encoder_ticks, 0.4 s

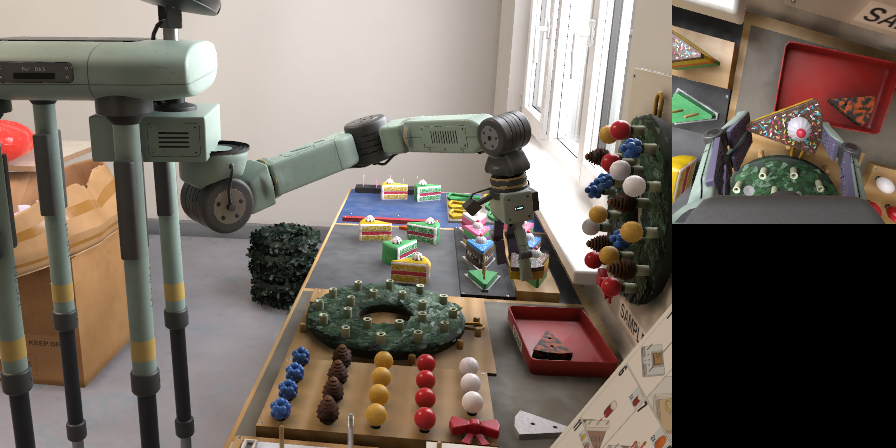R joints -34 104 81 92 85 94 117, 785 -118 121, 17 1 -98, 8 -100 0, 83. Torso joints 542. Base. Camera 412 -1306 553, 3 96 -29, 100 -3 1
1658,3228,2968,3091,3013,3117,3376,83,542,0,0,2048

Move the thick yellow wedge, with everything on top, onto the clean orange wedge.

1512,3229,2953,3161,3004,3125,3314,77,542,0,0,2048
